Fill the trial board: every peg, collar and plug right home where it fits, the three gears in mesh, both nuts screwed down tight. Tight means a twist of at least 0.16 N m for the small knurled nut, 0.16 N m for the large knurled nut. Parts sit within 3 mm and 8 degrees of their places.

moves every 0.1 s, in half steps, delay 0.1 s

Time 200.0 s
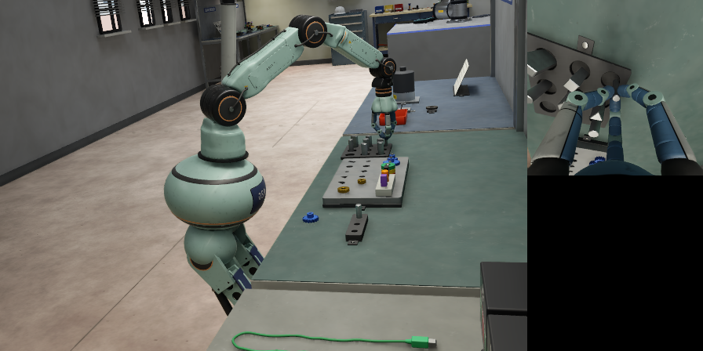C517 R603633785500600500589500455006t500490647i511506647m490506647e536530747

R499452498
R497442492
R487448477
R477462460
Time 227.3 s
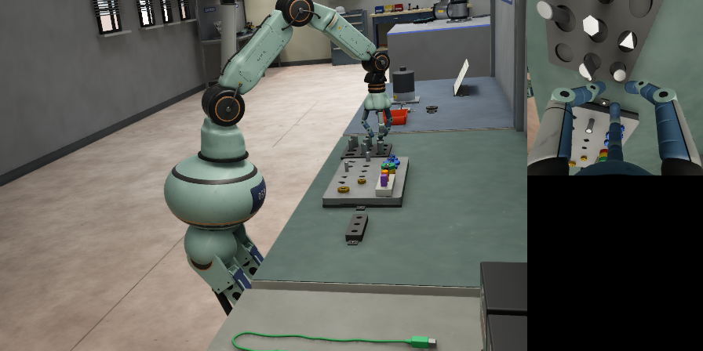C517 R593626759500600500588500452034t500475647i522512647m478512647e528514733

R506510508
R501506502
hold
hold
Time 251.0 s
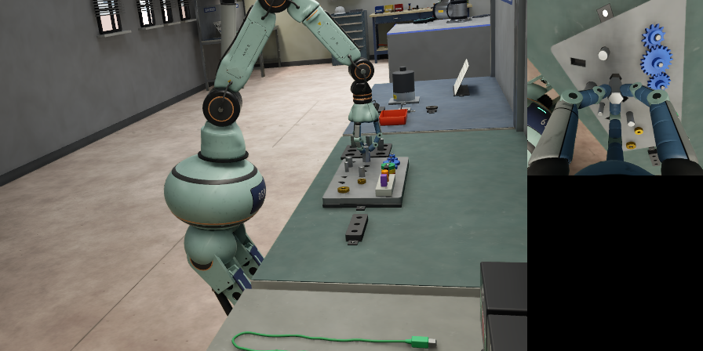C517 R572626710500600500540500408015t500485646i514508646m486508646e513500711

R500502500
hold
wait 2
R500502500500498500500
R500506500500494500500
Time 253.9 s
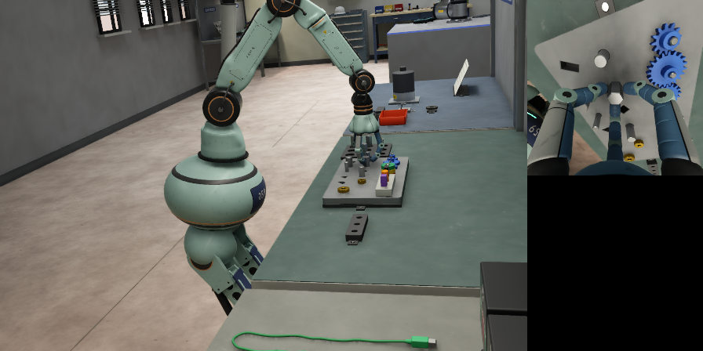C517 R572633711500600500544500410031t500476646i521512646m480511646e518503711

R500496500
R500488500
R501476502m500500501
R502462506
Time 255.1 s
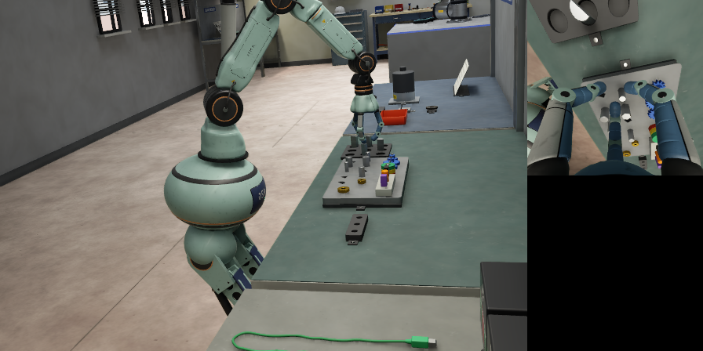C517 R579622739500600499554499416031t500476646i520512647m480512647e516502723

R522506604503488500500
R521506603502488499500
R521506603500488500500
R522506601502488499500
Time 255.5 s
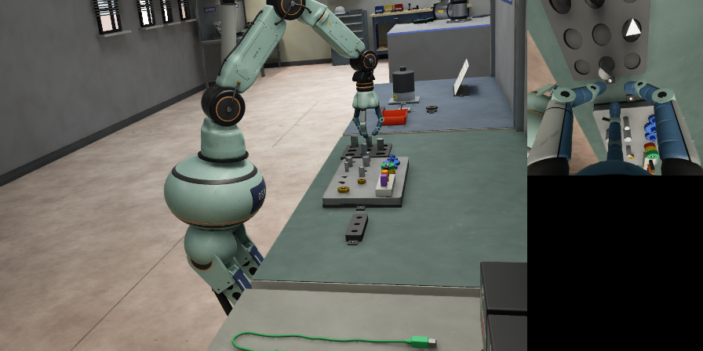C517 R583623762500600499561499421031t500476646i520512647m480512647e521508733

R522508601502488499500
R519508591502490499500
R516512581502490499500
R511514557
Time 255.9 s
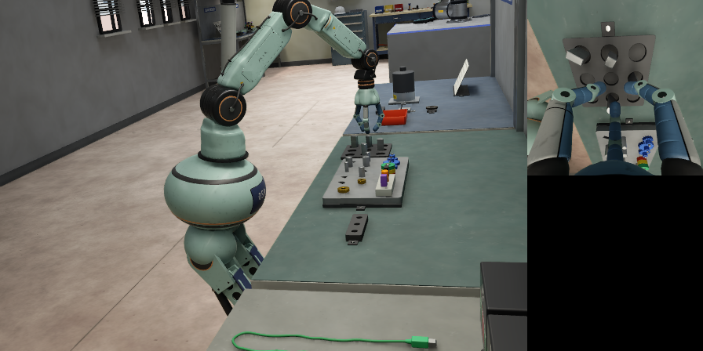C517 R588625782500600499568499426031t500476646i520512647m480512647e526516744

R507514532501496502500
R504510515
R501508504
hold
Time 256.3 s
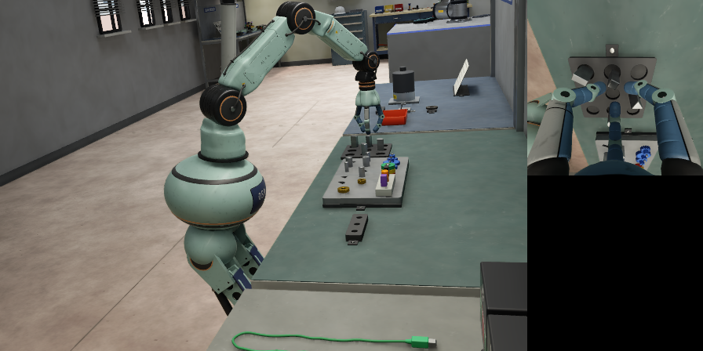C517 R589628787499600500569500428031t500476646i520512647m480512647e527519747

hold
hold
hold
R500504500500502500500
R498510501500504500500
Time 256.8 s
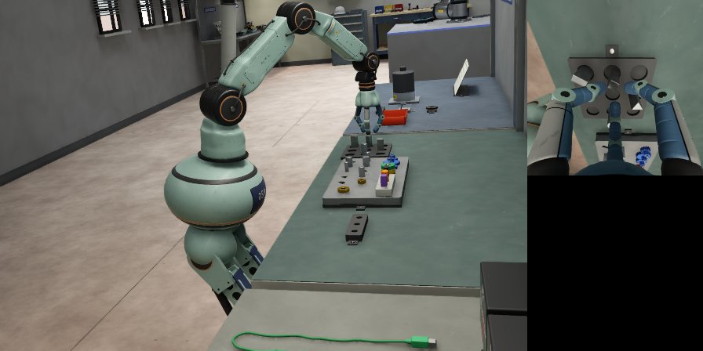C517 R589628787500600500569500427031t500476646i520512647m480512647e527519747

R497518502500506500500
R497526502499506498500t500505500i495497500m505497500
R498526501
R500522500t500505500i495497500m505497500
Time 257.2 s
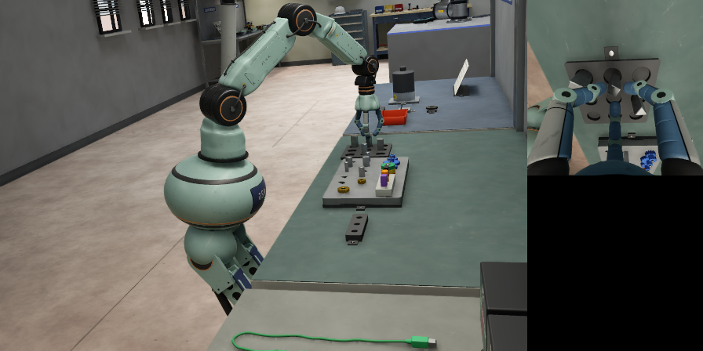C517 R588633788500600499566499425024t500480646i517510647m483510647e529521748

R500514500t500505500i495497499m506497499
R500506500t500505500i495497499m505497499
Rt500499500i499500500m505497500
Rt500503498i496498498m504498498
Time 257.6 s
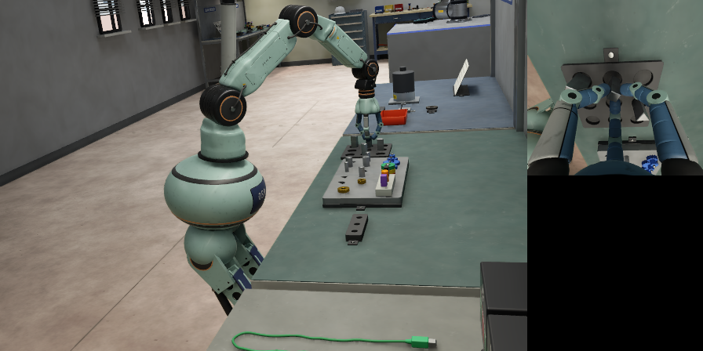C517 R588635788500600499566499425017t500483647i515509647m487508647e529522748

Rt500508496i490494495m509495495
Rt500512495i486492492m512493492
Rt500509496i489493494m509495494
R500498500t500508497m509495495
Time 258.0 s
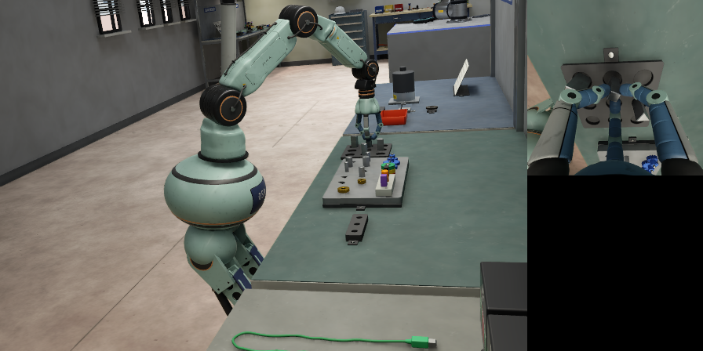C517 R588635788500600499566499425014t500484646i514508646m488507646e529522748

R500494500
R500482500
R500468500
R499452496
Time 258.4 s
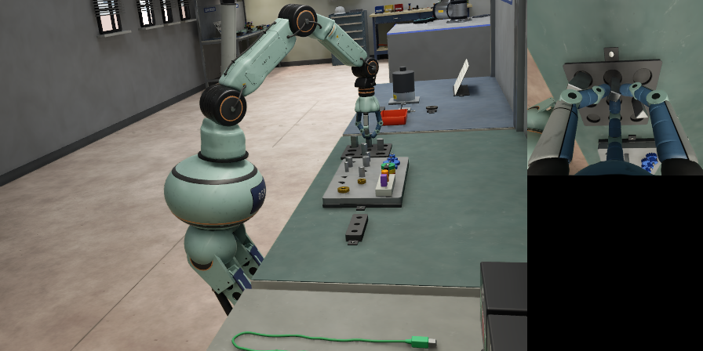C517 R588631788500600499566499425014t500484646i514508647m488507646e528520748

R497444487501502502500
R494450469501506502500
R488464449500508500500
R484476427500510500500
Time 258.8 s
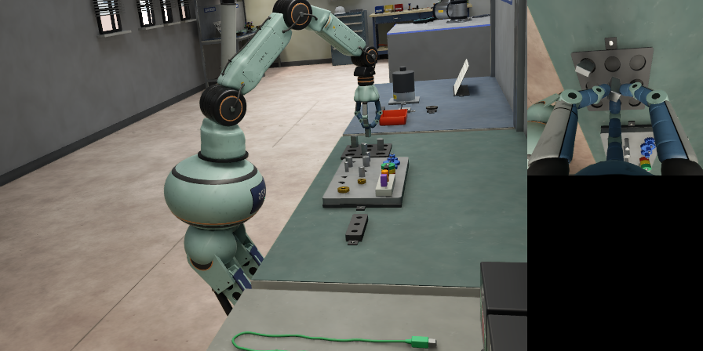C517 R587621781500600500563500422014t500484646i514508647m488507646e523513742

R481486409500514500500
R478494399500516500500
R478496399498516501500t500508496i488492493
R478496399498516501500t500509496m510496495
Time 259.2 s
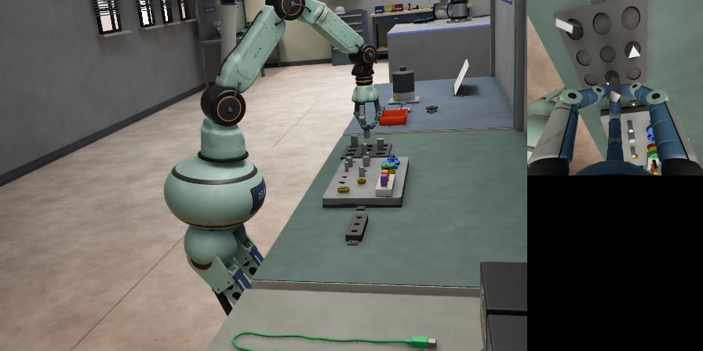C517 R582619760500600500554500416014t500484646i514508646m488507646e518505731

R478496399498516501500t500510495i486491492m512495494
R477494397498516501500t500511495i485490491m513494493
R479494400500516500500
R478496399500516500500
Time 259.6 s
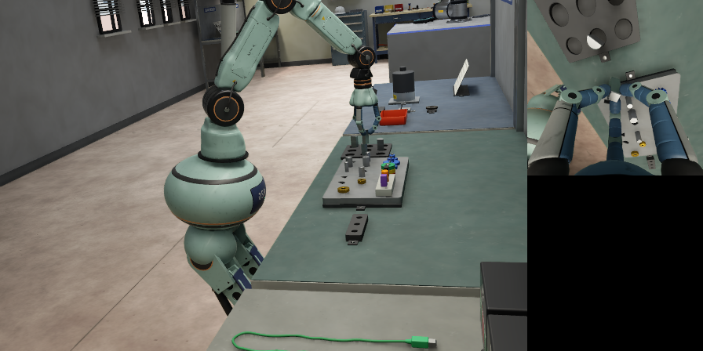C517 R577618738500600501543501410014t500484646i514508646m489507646e512500721

R479496400497514500500
R478496399497514500500
R479496397498516501500
R479498400498516501500
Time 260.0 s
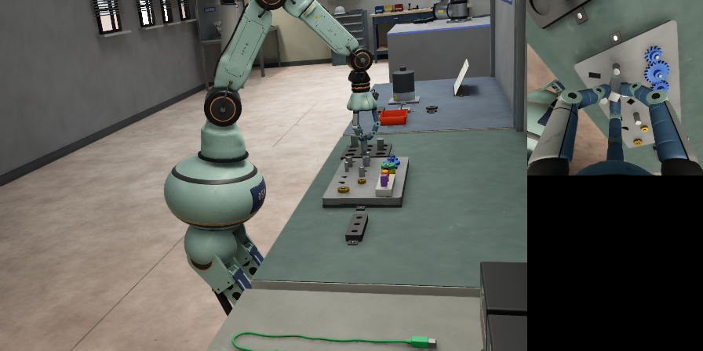C517 R572617715500600500533500406014t500484646i514508646m489507646e507496713

R481502409498514501500
R484516427498512501500
R490528447500508500500
R494534469500504500500
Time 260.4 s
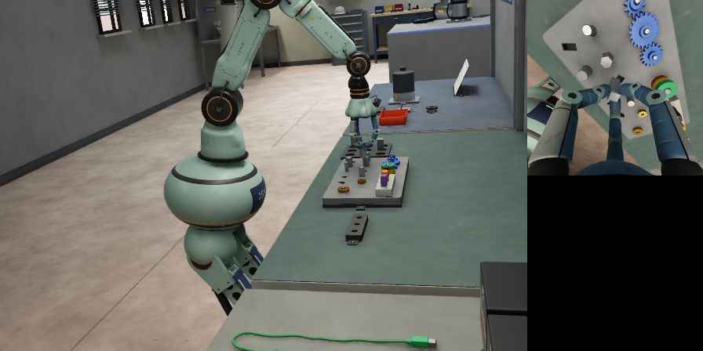C517 R569620699500600501524501403014t500484646i514508646m489507646e507497707

R496534485497502500500
R498524497
R500512500
hold
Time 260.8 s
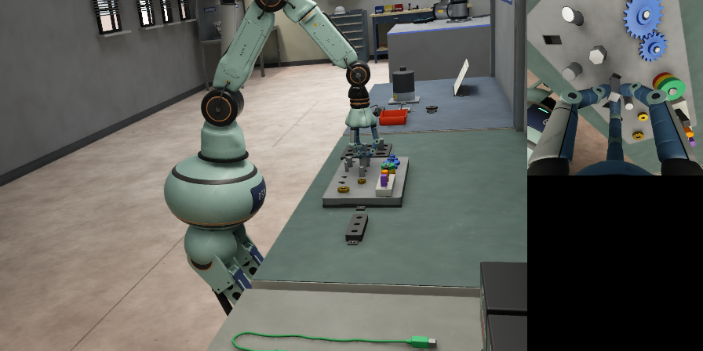C517 R568626697500600500524500403014t500484646i514508646m489507646e510499706

hold
hold
R501502502500504500500
R502504499500512500500
R502506499500518500500
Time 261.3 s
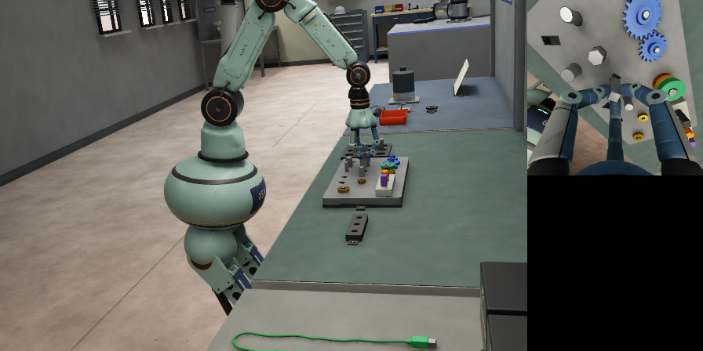C517 R568626697500600500521500402014t500484646i514508646m489507646e511499706

R503508498500520500500
R502508499500514500500
R500510500500506500500
R500510500
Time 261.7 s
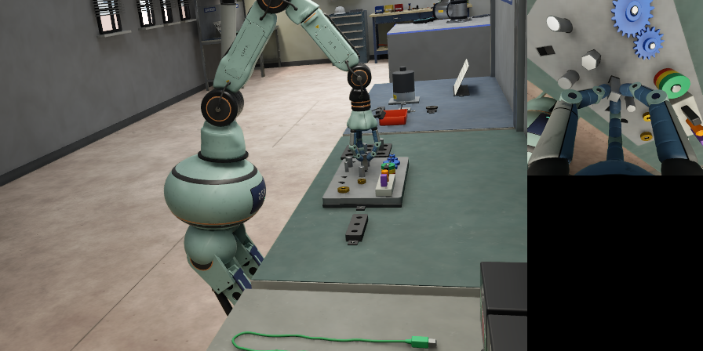C517 R569628697500600500509500400014t500484646i514508646m489507646e512500706

R500512500t501511494i484490490m511494494
R500512500
R500512500
R500510500
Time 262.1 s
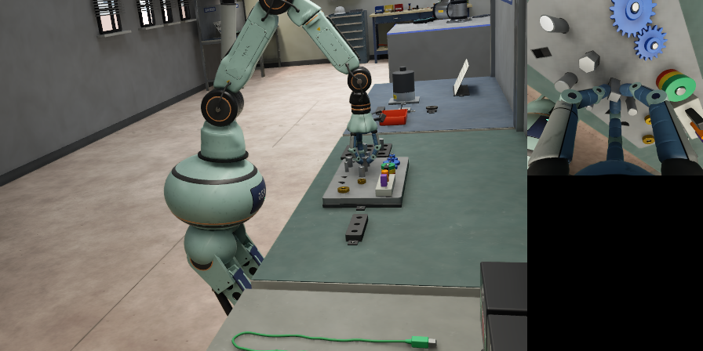C517 R569630697500600500509500400014t500485646i514508646m489507646e514501705

R500510500
R502510499
R502510499
R500508500
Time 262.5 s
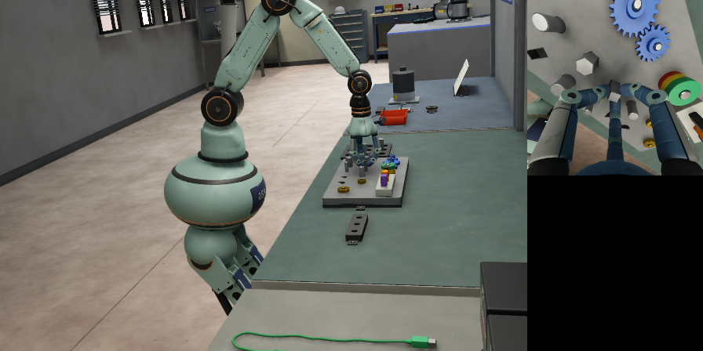C517 R569633696500600500509500400014t500485646i514508646m489507646e515502705

hold
Rt501511495m511495494
hold
Rt501508497i487492493m509496496
R500502500t500503499i495497498m503498499
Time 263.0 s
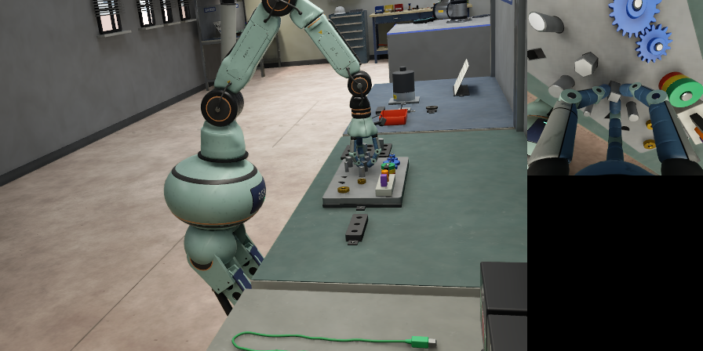C517 R569633696500600500509500400014t500484646i514508646m489507646e515502705

Rt500499500i501500500m499500500
Rt500497500i502501500m498502500
R500502500t500495500i504502500m496503500
R500500500t500494500i505503500m493505500
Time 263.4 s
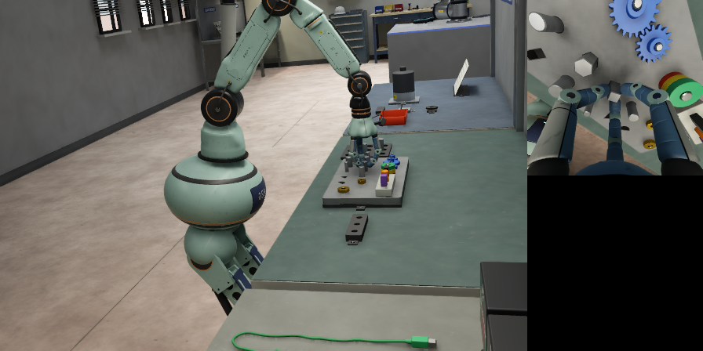C517 R569633696500600500509500400018t500482646i516509647m487508646e515502705

Rt500496500
Rm496502500
R500498500
R500494500
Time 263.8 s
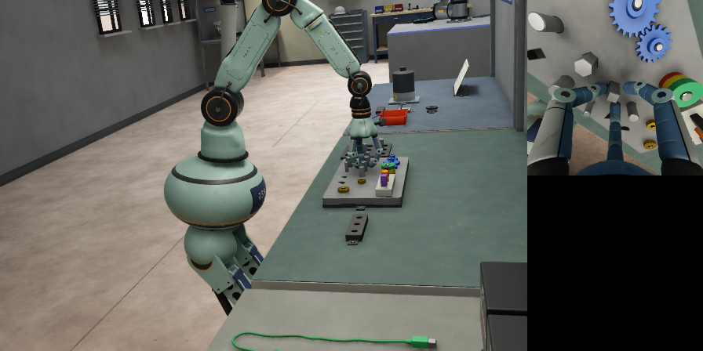C517 R569633696500600500509500400030t500477646i520511647m480512646e515502705

R500480500
R501466502t500498501i501501500m498501501
R503456513500502500500
R501454527500504500500t500498500
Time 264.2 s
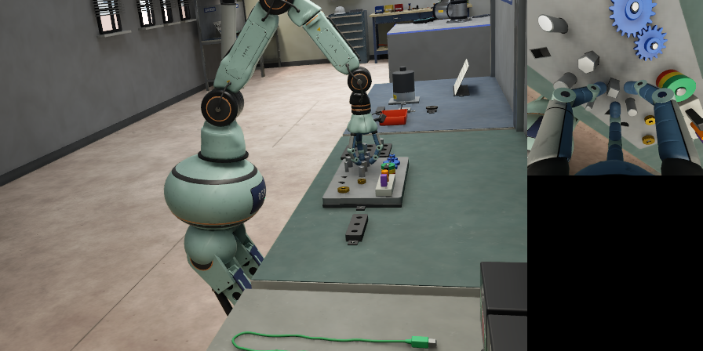C517 R569628697500600500509500400032t500476647i521512647m480512647e511499706

R503464553500506500500
R505480576500508500500
R507494595501510502500
R509504607501512502500
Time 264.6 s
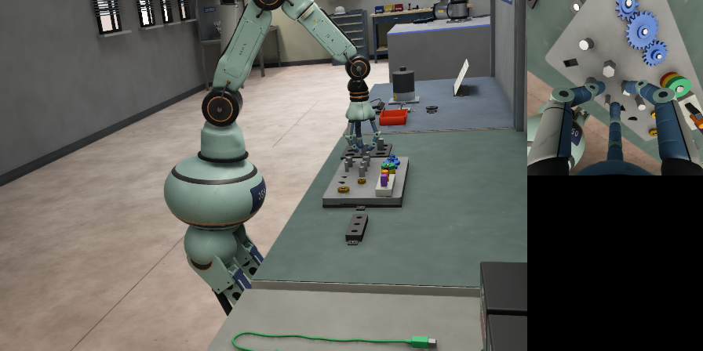C517 R570621710500600499504499400034t500475646i521512647m479512647e508497712

R508506610500514500500
R508506610500512500500
R508504610502512499500
R507506611502512499500
